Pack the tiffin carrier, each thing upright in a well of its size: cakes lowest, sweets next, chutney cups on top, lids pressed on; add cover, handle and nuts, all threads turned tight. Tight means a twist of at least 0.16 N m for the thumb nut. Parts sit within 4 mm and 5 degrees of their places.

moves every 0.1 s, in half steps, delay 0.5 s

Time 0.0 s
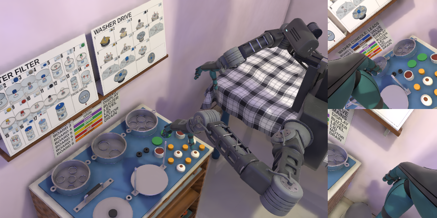C543 R571786603500600500421500562096t515488623i521606624m504606625r487607622e666737642 L538779501500600500578500437096t515512623i521394624m504394625r487393622e608734410

hold
R500496500 L500496500
R500488500e500488500 L500488500e500488500
R500476500e500476500 L500476500e500474500
R500464500e500464500 L500466500e500462500
R500456500e500458500 L500456500e500458500
R500446500e500452498 L500446500e498456500
R500446500e500450498 L500446500e498456500
R500450500e500452500 L500450500e500456500
R500454500e500454500 L500454500e500454500
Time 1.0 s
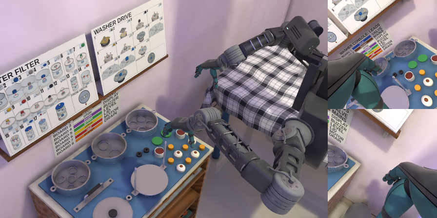C543 R572783603500600500421500562096t515488623i521606624m504606625r487607622e666735642 L538775501500600500578500437096t515512623i521394624m504394625r487393622e608732410

R500456500e500454500 L500454500e500454500
R500456500e500454500 L500456500e500454500
R500456500e500456500 L500456500e500454500
R500454500e500456500 L500456500e500454500
R500456500e500456500 L500454500e500454500
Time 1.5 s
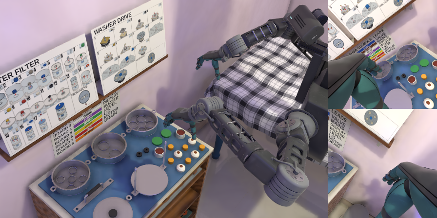C543 R572770603500600500421500562096t515488623i521606624m504606625r487607622e666723642 L538762501500600500578500437096t515512623i521394624m504394625r487393622e608721410

R500456500e500456500 L500456500e500454500
R500456500e500454500 L500456500e500454500
R500454500e500454500 L500456500e500454500
R500454500e500454500 L500454500e500454500
R500454500e500454500 L500454500e500454500
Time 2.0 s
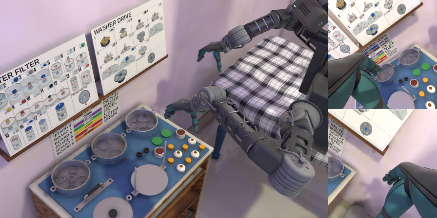C543 R572758603500600500421500562096t515488623i521606624m504606625r487607622e666711642 L538751501500600500578500437096t515512623i521394624m504394625r487393622e608709410

R500456500e500454500 L500456500e500454500
R500462500e500458500 L500462500e500454500
R500474500e500466502 L500474500e500460500
R500488500 L500486500e500478500
hold
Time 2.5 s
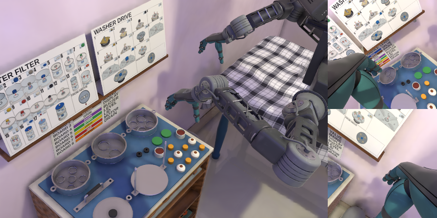C543 R572746603500600500421500562096t515488623i521606624m504606625r487607622e666699642 L538739501500600500578500437096t515512623i521394624m504394625r487393622e608697410

hold
hold
hold
hold
B500503501
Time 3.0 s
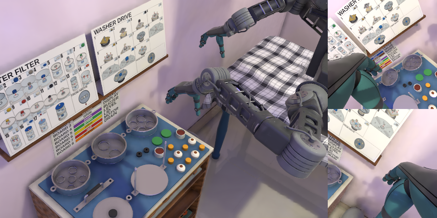C543 R571739603500600500421500562096t515488623i521606624m504606625r487607622e666690642 L538732501500600500578500437096t515512623i521394624m504394625r487393622e608687410

B500510505
B500521510
B500532516
B501542520
B502551524
R498498500 B503558527
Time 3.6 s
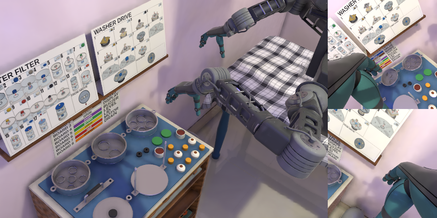C543 R571739603500600500421500562096t515488623i521606624m504606625r487607622e666690642 L538732501500600500578500437096t515512623i521394624m504394625r487393622e607687410

B504564530
B505568533
B507570534
B510570534
B511569533
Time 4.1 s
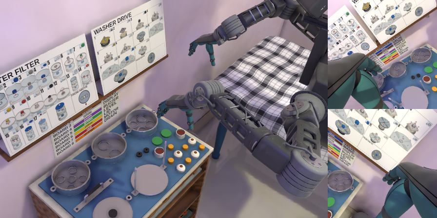C543 R556739583500600500418500557096t515488623i521606624m504606625r487607622e648690627 L529732480500600500581500442096t515512623i521394624m504394625r487393622e603687392

B512566532
B513561530
B513554527
B511547523
B510538519
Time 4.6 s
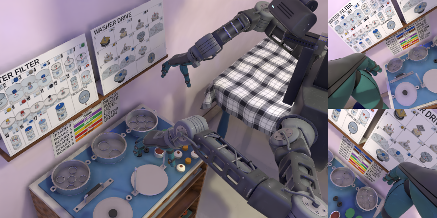C543 R527739541500600500412500547096t515488623i521606624m504606625r487607622e613690596 L512732436500600500588500452096t515512623i521394624m504394625r487393622e596687358

B509529515
B506518510
B502508504
hold
hold
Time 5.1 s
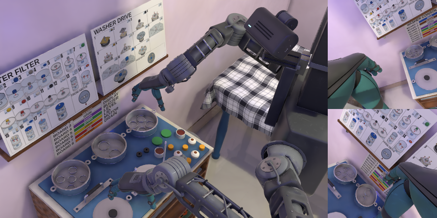C543 R502739504500600500407500538096t515488623i521606624m504606625r487607622e582690568 L498731397500600500592501461096t515512623i521394624m504394625r487393622e590687329

hold
hold
hold
hold
hold
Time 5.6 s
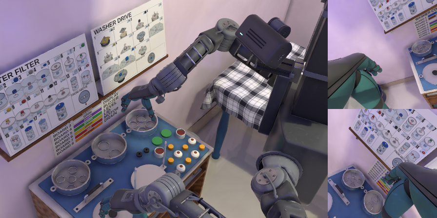C543 R495739493500600500406500535096t515488623i521606624m504606625r487607622e573690559 L494732386500600500593500464096t515512623i521394624m504394625r487393622e588687321

L499502502
L498506508500502500500
L496512518499504497500e475518497
L492518527497506496500e460526496
L489522537497508496500e448536498
L489526548496510498500e440540500
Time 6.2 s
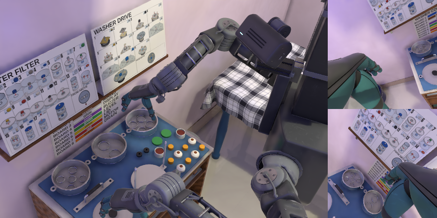C543 R495739493500600500406500535096t515488623i521606624m504606625r487607622e573690559 L494732387500600500593500464096t515512623i521394624m504394625r487393622e588687321

L489530557496510498500e431548505
L488530563496510498500e424556511
L488530567498508499500
L488528572498508499500
L491526575500508500500
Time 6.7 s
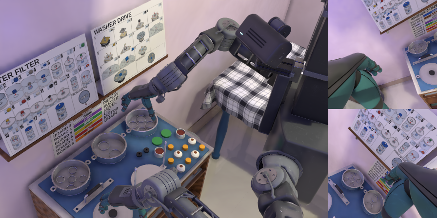C543 R495739493500600500406500535096t515488623i521606624m504606625r487607622e573690559 L493735392502600499592498460096t515512623i521394624m504394625r487393622e581692320

L493522576502506501500
L496520573501504503500
L498516570501504503500
L499510564503504504500e448554544
L499506553504502502500e460550538
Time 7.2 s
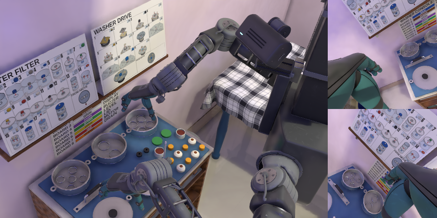C543 R495739493500600500406500535096t515488623i521606624m504606625r487607622e573690559 L490743408503600496588496453096t515512623i521394624m504394625r487393622e562707324

L502506543504500502500e471544533
L503502532
L501502521502500501500
hold
L501500503
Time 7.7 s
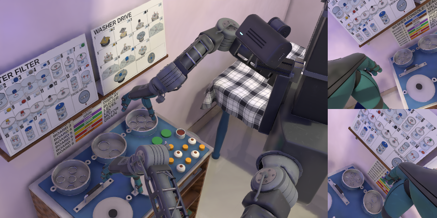C543 R495739493500600500406500535096t515488623i521606624m504606625r487607622e573690559 L489747426501600498586498449096t515512623i521394624m504394625r487393622e545722334

hold
hold
hold
R501500498498500499500
R502504492494500499500
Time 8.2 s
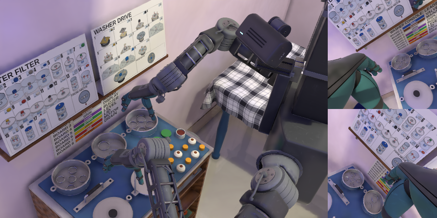C543 R495739493500600500406500535096t515488623i521606624m504606625r487607622e573690559 L489748434500600500586500449096t515512623i521394624m504394625r487393622e540729340

R503510484486502498500
R507516472477504493500e499510502
R511520459467508491500e500514504
R516520448457510488500e499520506
R518520438448514484500e501526512
R520514430441518481500e499534511
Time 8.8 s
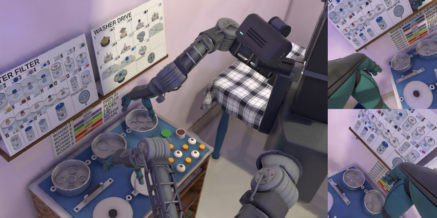C543 R495739493501600498406501535096t515488623i521606624m504606625r487607622e573690559 L490748434500600500586500449096t515512623i521394624m504394625r487393622e540729340

R521508422432522475500e499538511
R523496418423526470500e504538515
R521482419416534463500e506542516
R517466422411540454500e508548517
R508452431406544447500e507552514
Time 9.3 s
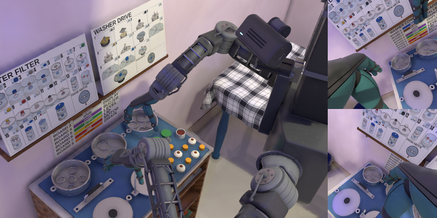C543 R499744480508594466410521539096t515488623i521606624m504606625r487607622e573695561 L490748434500600500586500449096t515512623i521394624m504394625r487393622e540729340

R497438445401548438500e508556515
R482430467397550427500e511560514
R467426491394552419500e514562513
R456422513394552415500e519560516
R453418533393548417500e520556514
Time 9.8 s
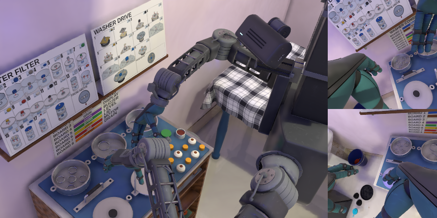C543 R504739457512547412434569528096t515488623i521606624m504606625r487607622e573705564 L490748434500600500586500449096t515512623i521394624m504394625r487393622e540730340

R457412548394542424500e522548515
R459416564397538427500
R461434579400536426500
R462458590403534425500
R466486599403534423500
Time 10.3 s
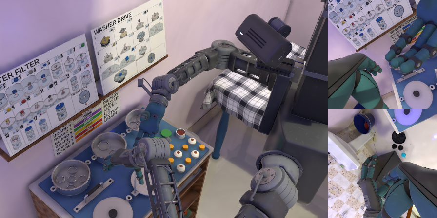C543 R497718451468464412492593464096t515488623i521606624m504606625r487607622e576720567 L490748434500600500586500449096t515512623i521394624m504394625r487393622e540729340

R472512602404534422500
R480538599408534423500
R491560595413532426500
R504578590421534428500
R515588585429536431500
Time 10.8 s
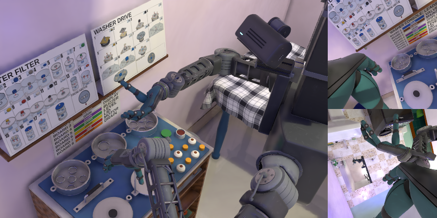C543 R484700471414453479511523403096t515488623i521606624m504606625r487607622e582730571 L490748434500600500586500449096t515512623i521394624m504394625r487393622e540729340

R529594575435538436500e532530511
R542596566442538440500
R552594558448536442500
R558590550453536445500
R564584541459536447500
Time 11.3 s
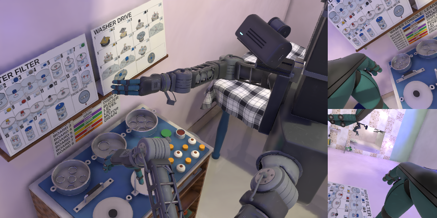C543 R479713498404521521471450418096t515488623i521606624m504606625r487607622e590740574 L490748434500600500586500449096t515512623i521394624m504394625r487393622e540729340

R567576536464534450500
R569570532469532454500
R566562529474530457500
R564552524480528462500
R559542521482526467500
